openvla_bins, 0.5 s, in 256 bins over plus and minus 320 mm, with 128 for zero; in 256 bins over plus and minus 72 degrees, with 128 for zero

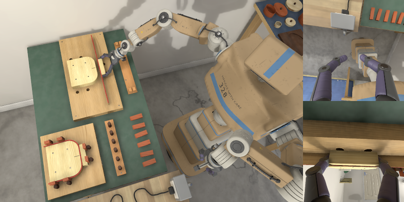R -309 -213 1451, -74 45 51, 29 89 -36, 109, tips 0 -63 146, 0 63 147. L 229 269 982, -6 38 92, -45 -83 32, 32, tips 0 24 146, 0 -24 147. Base. Camera 1327, 6 -38 -92

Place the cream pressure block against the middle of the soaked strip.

122 129 127 128 128 129 191 128 128 128 128 128 128 128 128 128 128 128 128 65 128 128 128 128 128 128 128 128 128
